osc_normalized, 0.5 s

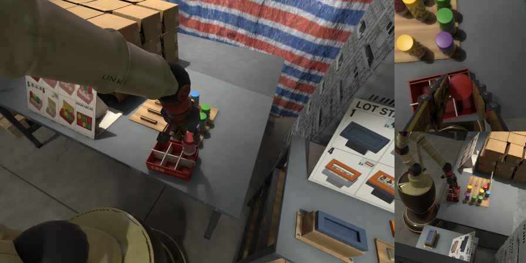R 455 -11 156, 31 3 -95, 11 -99 0, 42. Base. Camera 136 -225 632, 57 33 -76, 54 -84 4

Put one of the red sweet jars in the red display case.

[-0.004, 0.004, -0.156, -0.003, -0.010, 0.014, 0.50, 0.000, 0.000, 0.000]
